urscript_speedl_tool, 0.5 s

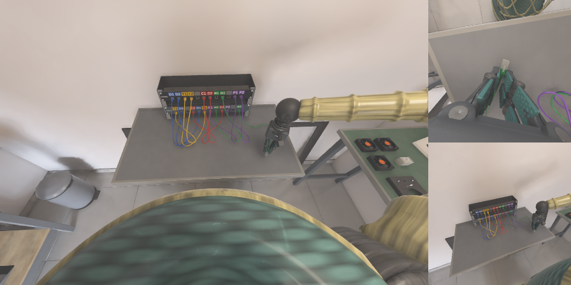R 262 600 411, -2 100 0, -92 -1 39, 11. Base. Head -3 54. Camera 676, 0 81 59, 100 0 0

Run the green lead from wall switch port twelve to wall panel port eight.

speedl(in_tool([0.109, 0.142, -0.153, -0.07, 0.09, 1.55]), a=5)
rq_move(254)
set_base([0.000, 0.000, 0.000])
set_head([0.00, 0.00])
